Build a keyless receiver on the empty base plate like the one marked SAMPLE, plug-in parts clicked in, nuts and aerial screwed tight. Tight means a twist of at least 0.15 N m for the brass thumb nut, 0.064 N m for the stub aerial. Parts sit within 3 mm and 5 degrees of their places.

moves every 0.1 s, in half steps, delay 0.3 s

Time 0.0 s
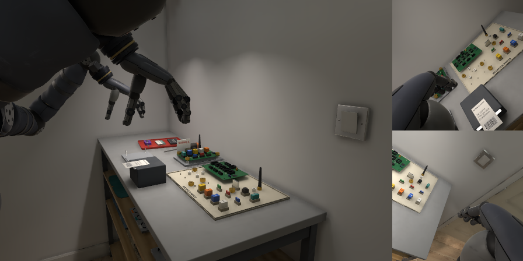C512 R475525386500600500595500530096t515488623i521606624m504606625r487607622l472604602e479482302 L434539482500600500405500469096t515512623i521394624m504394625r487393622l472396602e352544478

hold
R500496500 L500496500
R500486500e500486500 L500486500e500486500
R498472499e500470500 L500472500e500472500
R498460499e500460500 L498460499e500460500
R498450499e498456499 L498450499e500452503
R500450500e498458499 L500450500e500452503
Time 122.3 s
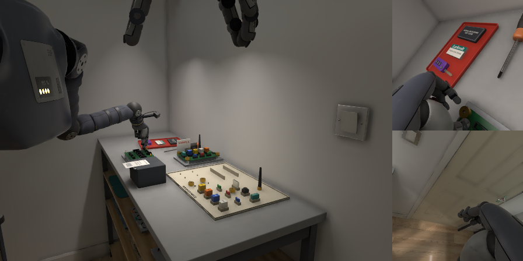C512 R493491323500600500600500505096t515488623i521606624m504606625r487607622l472604602e439475253 L433591574501600500512500401016t515475624i515431625m506455571r490460564l479461559e384554490

L498500499498406503500
L498502499498410503500m500501501
L501510498499430502500
L500516500499454502500m500500501
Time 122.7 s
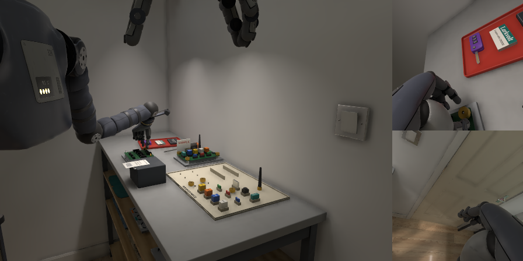C512 R493491323500600500600500505096t515488623i521606624m504606625r487607622l472604602e439475253 L433591574501600501569500427016t515475624i515431625m506456573r490460566l479461560e399555492

L498514499499478502500
L498504499500494500500
hold
Lt500496500i499503500
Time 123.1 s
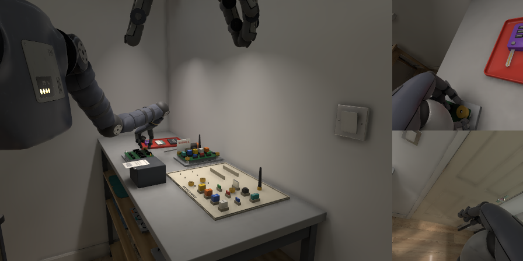C512 R493491323500600500600500505096t515488623i521606624m504606625r487607622l472604602e439475253 L433593574500600500596500472016t515475624i515431625m506456574r490460566l479461560e416550497

Lt500489500i500510500
Li500511500
Lt500499499i500500499
Lt501496498i501502498m500500498r500500498l500500498
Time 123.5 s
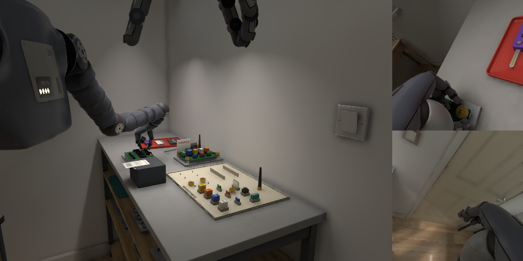C512 R493491323500600500600500505096t515488623i521606624m504606625r487607622l472604602e439475253 L433594574500600500597500475013t515473624i515433625m506456574r490460566l479461560e417549498

Lt501491496i501507496m500500497r500500497
L499500502500506500500t501489497i501508498l501500497
L499500502500544500500t501488497i501509498m500500497r500500497
L499498502500586500500m500500497r500500497l501499497
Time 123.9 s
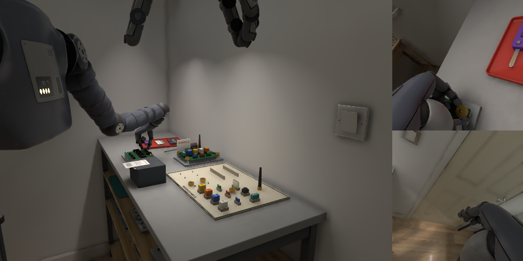C512 R493491323500600500600500505096t515488623i521606624m504606625r487607622l472604602e439475253 L433594574500600500597500475009t515470624i516437624m506456573r490460565l479461559e417549498

L497498500500604500500m500500497e386528471
L499500502500608500500m500500497r500500497l500500498
L499500502498608499500m500500497l500500498
L499500502498608499500m500500497r500499497l500500498
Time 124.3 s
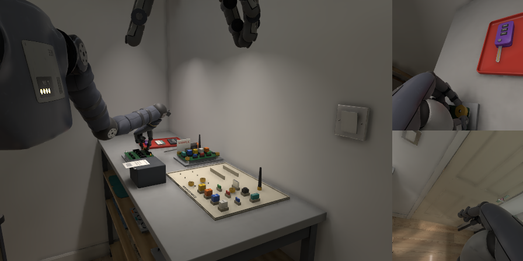C512 R493491323500600500600500505096t515488623i521606624m504606625r487607622l472604602e439475253 L433594574500600500578500437007t515469624i515438625m506456569r490460561l479460555e401555493

L500500500501608498500e396466499
L500498500501608498500m500500497l500499498
L500498500500600497500
L499500502500594497500i502510497m500499498r500499499
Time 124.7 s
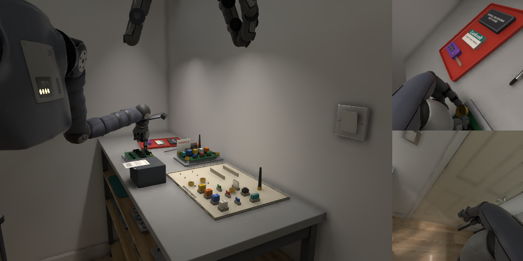C512 R493491323500600500600500505096t515488623i521606624m504606625r487607622l472604602e439475253 L433594574499600499517499402007t516470624i515438625m507456566r490460558l479460553e384554490

L500500500500590497500
L500500500498584499500e492458534
L500500500500582500500t498490497r499499499l500499499e512466537
L500500500501584498500
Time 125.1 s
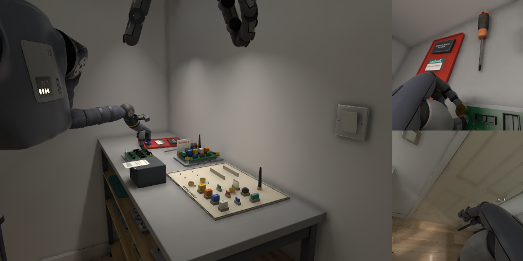C512 R493491323500600500600500505096t515488623i521606624m504606625r487607622l472604602e439475253 L433594574499600500438499422007t517469624i515437625m507455563r490459557l478459551e366539496

L500500500500586497500
L500498500500568497500
L502498501501532498500t498490497i502512496r500499500
L500498500500508500500
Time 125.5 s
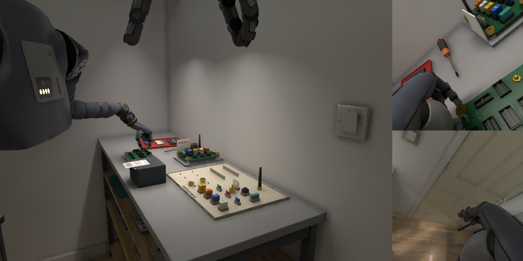C512 R493491323500600500600500505096t515488623i521606624m504606625r487607622l472604602e439475253 L433594574499600500404499474007t517468624i516437625m507455563r490458556l478458551e372533504

hold
hold
L500498500
hold
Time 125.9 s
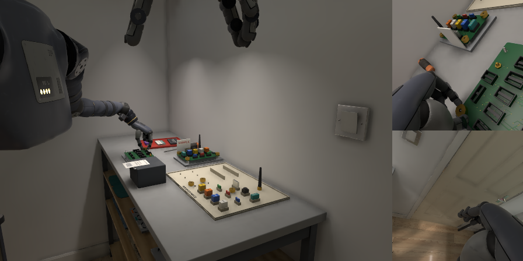C512 R493491323500600500600500505096t515488623i521606624m504606625r487607622l472604602e439475253 L433594574500600500400500496007t516468624i516438625m507455563r490457556l478458550e375532507

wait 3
Lt498491497i501510497
L500494500t499496499i500504499
L500486500t500501500i500499500
L502476497
L506468485502498501500t500502500i500498500
L516466469500494500500t500507500i500495500m500501503r500501502l500501502
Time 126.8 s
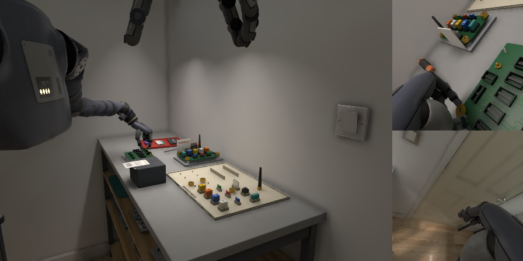C512 R493491323500600500600500505096t515488623i521606624m504606625r487607622l472604602e439475253 L433594574500600500400500496008t516468624i515437625m507455563r490457556l478458550e375532507

L532470444500486500500i500494500m500501506r500501504l500501503
L545476421500482500500t499505500r500502507l501502506e450502470
L552482409500480500500i499497501m500500506l501501503
L554486405498478499500m500500505r500500504
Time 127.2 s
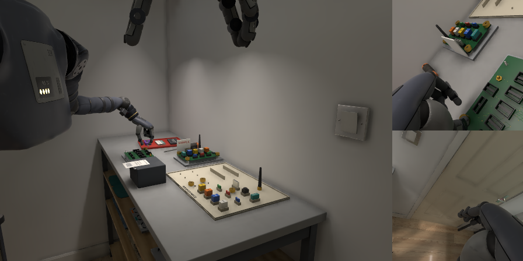C512 R493491323500600500600500505096t515488623i521606624m504606625r487607622l472604602e439475253 L436587569500600500400500492013t516473624i516434625m507456565r490458557l478459551e371531505

L554490405498478499500m500500505r500500502l500500502
L556494407498480499500t500501501m499500502r500500502
L554496408498478499500m499500501
L554496408498478499500m500500501r500500502l500500502
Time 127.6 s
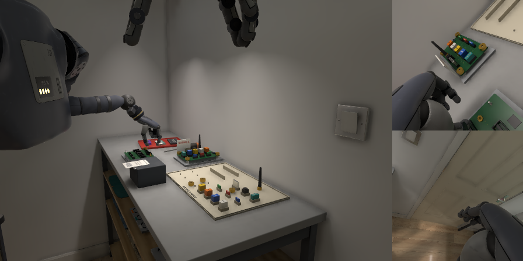C512 R493491323500600500600500505096t515488623i521606624m504606625r487607622l472604602e439475253 L447583550500600500403500476018t515476624i515429626m507456572r490459563l478460556e362532499

L556498407500478500500r500501501
L554500405499478502500
L553500407500478500500
L553502410500478500500l501501501
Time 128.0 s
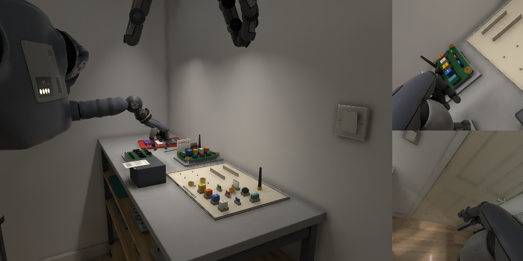C512 R493491323500600500600500505096t515488623i521606624m504606625r487607622l472604602e439475253 L461582526500600501409500459019t515477625i515429626m506456574r490459566l478460559e363539494

L554504408498478499500
L554506408498480499500
L553506410500480500500
L553508410500478500500
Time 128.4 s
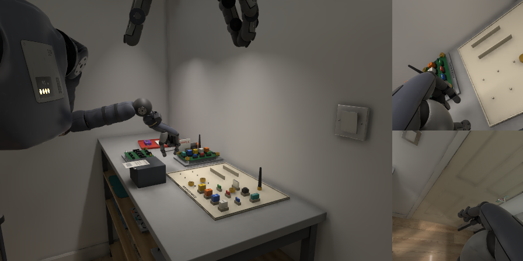C512 R493491323500600500600500505096t515488623i521606624m504606625r487607622l472604602e439475253 L473583506500600500417500444019t515477625i515429626m507456574r490460566l479461560e374550489

L552514409500478500500
L551520413499480502500
L540524430500486500500
L526524452500490500500
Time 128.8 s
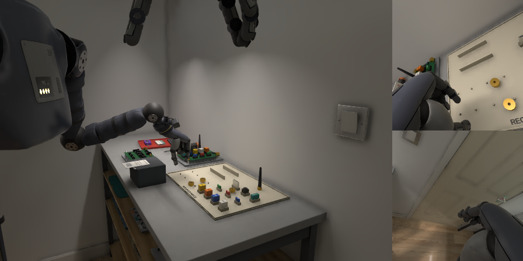C512 R493491323500600500600500505096t515488623i521606624m504606625r487607622l472604602e439475253 L485585486500600500427500432019t515477625i515429626m507456574r490460566l479461560e391562480

L513516477
hold
hold
hold
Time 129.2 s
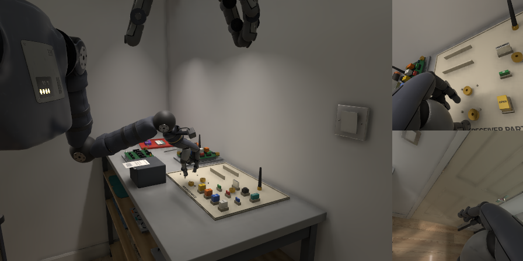C512 R493491323500600500600500505096t515488623i521606624m504606625r487607622l472604602e439475253 L492589475500600500433500426019t515477625i515429626m507456574r490460566l479461560e399566472

L500500500
hold
L500508500
L499522502
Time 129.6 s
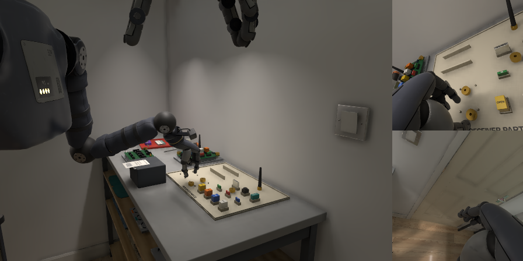C512 R493491323500600500600500505096t515488623i521606624m504606625r487607622l472604602e439475253 L492589475500600500433500426019t515477625i515429626m507456574r490460566l479461560e400567471

L499532502
L498536499
L498532499
L500524500
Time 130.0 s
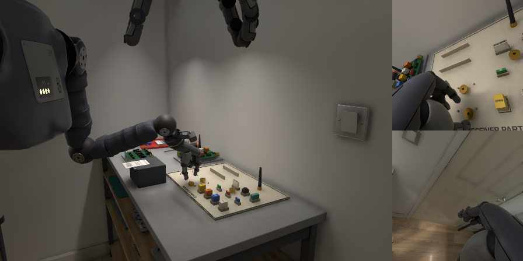C512 R493491323500600500600500505096t515488623i521606624m504606625r487607622l472604602e439475253 L492593475500600500433500426019t515477625i515429626m507456574r490460566l479461560e399567471

L500514500
hold
hold
Lt500494500i500506500
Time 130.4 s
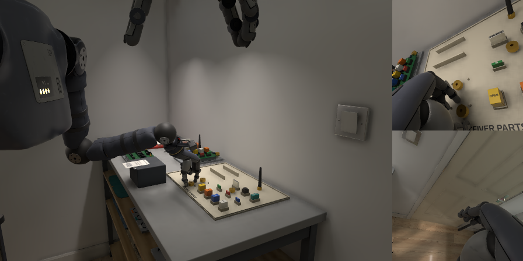C512 R493491323500600500600500505096t515488623i521606624m504606625r487607622l472604602e439475253 L492599475500600500433500426019t515477625i515429626m507456574r490460566l479461560e397567469

hold
Lt500494500i500507500
Lt500494500i501507500
Lt500495500i501507500
Lt500496499i501505499
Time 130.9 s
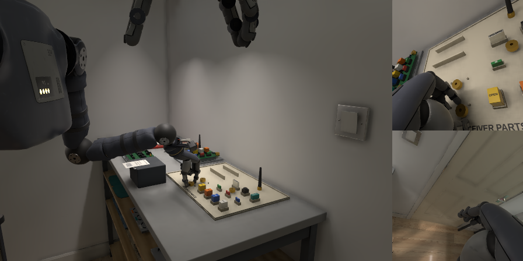C512 R493491323500600500600500505096t515488623i521606624m504606625r487607622l472604602e439475253 L492599475500600500433500426012t515472625i515434626m507456574r490460566l479461560e397567469

Lt500490496i501510496m500500498r500499498l500499498
Lt501484494i502515494m500500497r500500497l501500497
Lt501483494i502516494m500500497r500500497l501500497
Lm500500497r500500497l501500497
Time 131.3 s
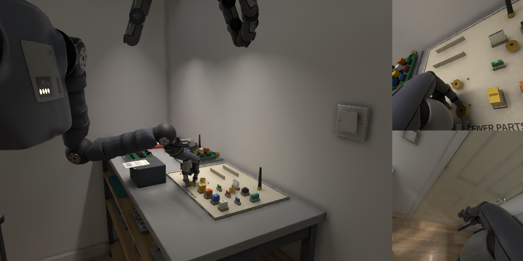C512 R493491323500600500600500505096t515488623i521606624m504606625r487607622l472604602e439475253 L492599475500600500433500426008t515470625i515438626m507456574r490460566l479461560e397567469

L500500500t501489497i502511497m500500497r500500497
Lt500493498i501507498m500500497r500500497l500500498
Lm500500497r500500497l500500498
L500496500m500500497l500499498
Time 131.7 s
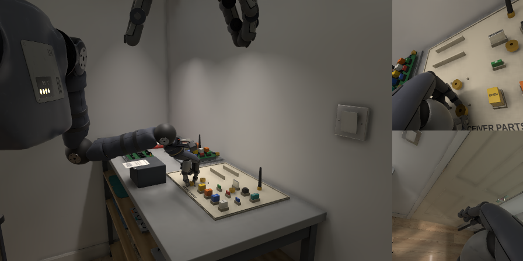C512 R493491323500600500600500505096t515488623i521606624m504606625r487607622l472604602e439475253 L492599475500600500433500426007t516469624i515438625m507456571r490460562l479461556e397567469

L499482502m500500497r500499498
L496466509500498500500
L481460531500494500500m500500498r500499499l500499499e493492522
L465460556500488500500e477486530
L453468572500484500500e465484529
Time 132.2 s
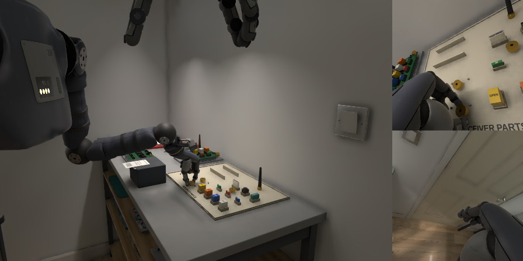C512 R493491323500600500600500505096t515488623i521606624m504606625r487607622l472604602e439475253 L492596475500600500433500426008t516469624i515438626m507456566r490460558l479460553e397567470

L450476580500484500500r499498499
L447484583502484501500
L447488583502482501500i501509497
L449492584500482500500t501490498i502510497m500499499
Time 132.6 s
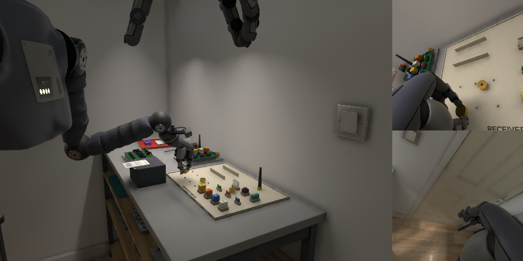C512 R493491323500600500600500505096t515488623i521606624m504606625r487607622l472604602e439475253 L484589488500600500440500420008t516469624i515438626m507456565r490459558l478459552e390564476

L449494584500482500500t501488497i502511496r500500499l500500499
L447496583502482501500t501487496i502513496e462480514
L447496583502482501500t501485496i502514496m500500499r500499499
L447498583500482500500t501484495i503516495
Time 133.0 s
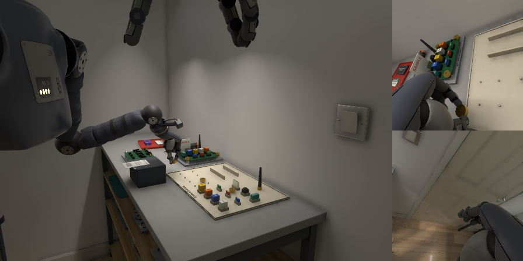C512 R493491323500600500600500505096t515488623i521606624m504606625r487607622l472604602e439475253 L473586504500600500450500413008t516470624i515438625m507456564r490457557l478459552e383561478

L447502583500484500500t500486496i502515495
L447506583502484501500t500485495i502516494
L451510578503484500500t501485495e481486508
L460514563501486498500l500499500
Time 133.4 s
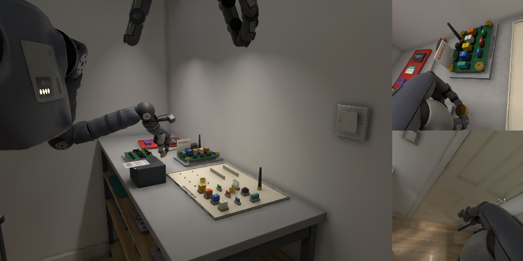C512 R493491323500600500600500505096t515488623i521606624m504606625r487607622l472604602e439475253 L460586525500600499464499407007t516468624i516438626m507455563r490457556l478459551e374556481

L472516544500490500500t501487496i502513496
L485510524t501488497i502512497
L497502508502498501500t500493498i501507498
Ll501501500
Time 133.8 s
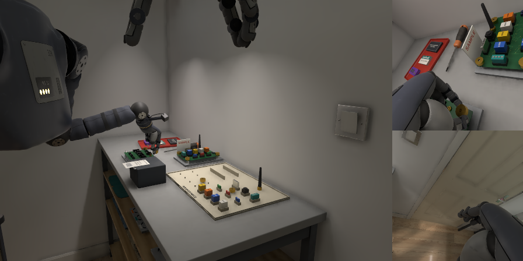C512 R493491323500600500600500505096t515488623i521606624m504606625r487607622l472604602e439475253 L450588540500600500474500403007t516469624i515439625m507455563r490457556l478458551e371554482

Lm500500501r500501501
Ll501501501
L498504499
L500510497
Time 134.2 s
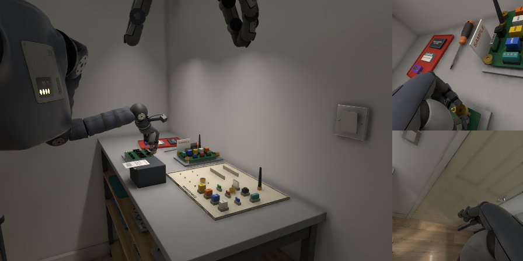C512 R493491323500600500600500505096t515488623i521606624m504606625r487607622l472604602e439475253 L449589542500600500476500403008t516469624i515438626m507455563r490457556l478458551e371554482

L500512497
L501510498
L500510500
L500512500
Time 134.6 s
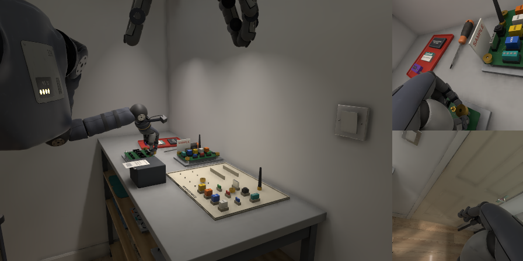C512 R493491323500600500600500505096t515488623i521606624m504606625r487607622l472604602e439475253 L449590542500600500476500403008t516469624i515438625m507455564r490458557l478459552e371554481

L498512499
L498506499
hold
Li502510497
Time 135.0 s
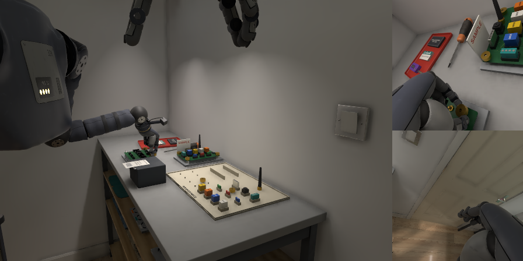C512 R493491323500600500600500505096t515488623i521606624m504606625r487607622l472604602e439475253 L449593542500600500476500403008t516469624i515438625m507455564r490458557l478459552e371555481

Lt499494499i501509498
L500500500500510500500t500493498i502510497
L500500500500550500500t500491498i502511497r500499499l500499499
L498500499498586499500t500493498i502509497
L498498499498598499500t500494499i501508498
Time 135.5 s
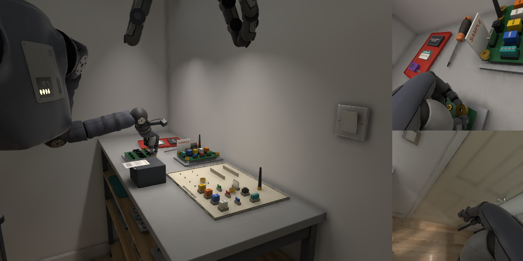C512 R493491323500600500600500505096t515488623i521606624m504606625r487607622l472604602e439475253 L449594542500600500475500403007t516469624i515437626m507455564r490458557l478459552e370555481

L498500499498596499500t500493498i501511497
L500500500500588497500t500493498i502513496
L501500498501580498500t500492498i502515496m500500499
L498500499500578500500t500490497i503515495
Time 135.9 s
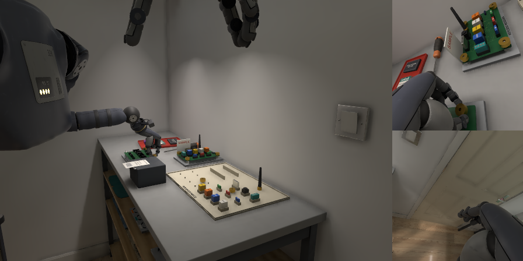C512 R493491323500600500600500505096t515488623i521606624m504606625r487607622l472604602e439475253 L449594542499600500423499436007t516468624i515436626m507455564r490457556l478458551e358536492

L498500499500580500500t500489497i502515495e533490530
L500498500498582499500
L500498497498588499500
L500500497500598500500t500490497i502513496r500500499
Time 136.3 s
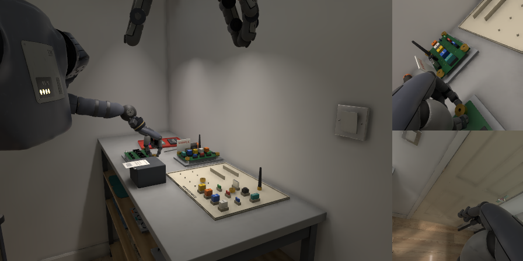C512 R493491323500600500600500505096t515488623i521606624m504606625r487607622l472604602e439475253 L449594542499600501400499492006t516468624i516437626m507455563r490457556l478458551e361525503

L501500498500604500500t501492498i502512497
L501500498500606500500t501495499i501508498
L500500497500608500500t501495499i501506498m499500501r500500501l501501501
L498500499500608500500m499500502r500501502
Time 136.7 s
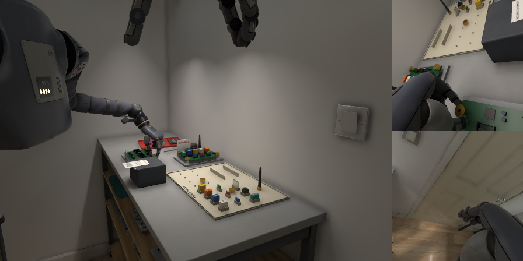C512 R493491323500600500600500505096t515488623i521606624m504606625r487607622l472604602e439475253 L449594542500600500418500558007t515468624i515438625m507455563r490457556l478458551e376525511

L498498499500606500500t500492498l501501502
L498498499502606501500t500491498i501508498l500500501
L498500499502608501500t500490497i501509497r500500499
L500500500500608500500t500492498i501508498m500500499r500499499l500499499
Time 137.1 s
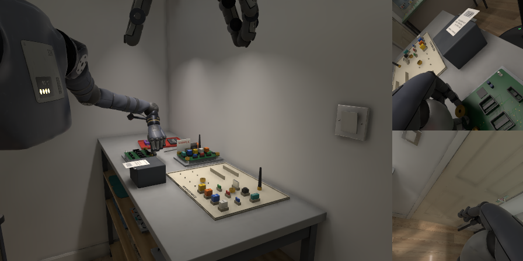C512 R493491323500600500600500505096t515488623i521606624m504606625r487607622l472604602e439475253 L449594541501600500486500599008t516470625i515438625m506455564r490458557l479459552e397521518

L501498498500586500500t500496499i501505499r500500499l500500499e529490505
L500498497500542500500t500500501i500501500m500500501r500500501l500501500
L498498499500512500500t500502500i500499500m500500501l500501501
Lt500503500i500497500
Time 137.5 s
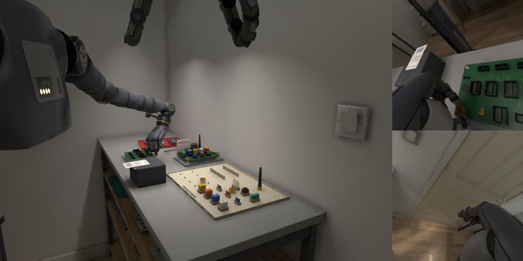C512 R493491323500600500600500505096t515488623i521606624m504606625r487607622l472604602e439475253 L449594542501600500561500579007t516469624i515438625m506455564r490457557l478459552e407520519

Lt500503499i500496499
L501500498t500504500i500496500
Lt499503500m500501503r500501503l501500502
Lt499501500m500501505r500502504l500500503
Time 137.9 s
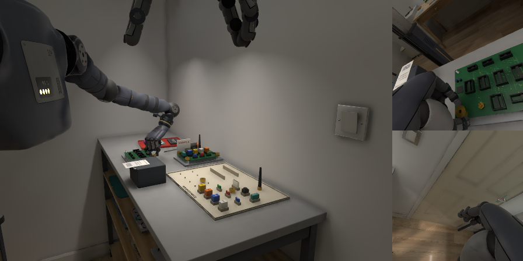C512 R493491323500600500600500505096t515488623i521606624m504606625r487607622l472604602e439475253 L449593542500600500570499571011t516472625i515436625m506455565r490458558l478460553e407519519

L500496500500492500500i500499500m500500504r500500504l500500503
L500486500500478500500m500499504r500500503l500500503
L500484500500454500500m500499503r500500502
L500492500500424500500m500500502r500500502l500500502
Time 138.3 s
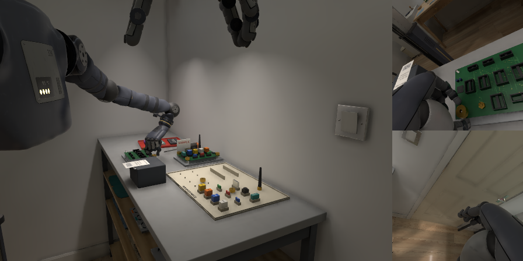C512 R493491323500600500600500505096t515488623i521606624m504606625r487607622l472604602e439475253 L449593541500600500570499572016t516475625i515432625m506456567r490459561l478460554e407519519

L499498502498406499500m500500502r500500502
L499500502498402499500m500500502
L500500500500402500500r500501501l501501501e433486499
L498500499500404500500m500500502r500501501l501501501
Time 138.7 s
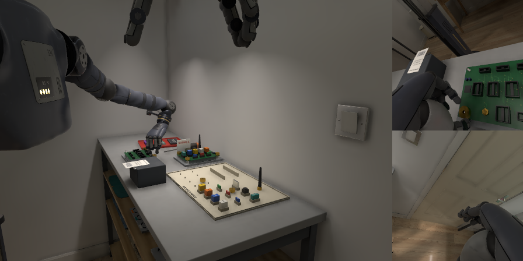C512 R493491323500600500600500505096t515488623i521606624m504606625r487607622l472604602e439475253 L449591541500600501532499595016t515475625i516432625m506456571r490459564l478460558e401517520

L498500499500402500500
L497500500500400500500m500501501
L499500502500398500500
L499500502501398498500e410534447
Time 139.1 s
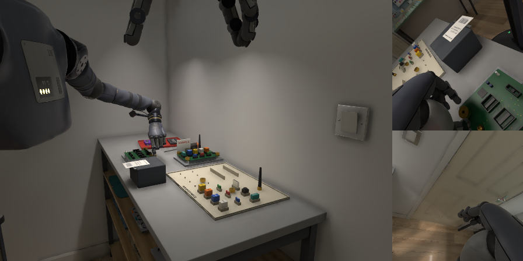C512 R493491323500600500600500505096t515488623i521606624m504606625r487607622l472604602e439475253 L449591541500600500468500595016t515475625i516432625m506456573r490459566l479460559e390516519

L498498499501400498500e419550434
L500498497500400500500e438568423
L501500498500402500500e462588414
L503500500501404498500e482584418
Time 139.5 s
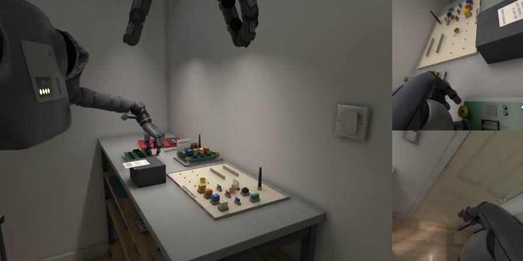C512 R493491323500600500600500505096t515488623i521606624m504606625r487607622l472604602e439475253 L449591542500600500407499536016t515475625i516432625m506457574r490460566l479461559e365525506

L501502498500406500500e498570430
L501502498500404500500
L501502498500400500500
L503502500500398500500
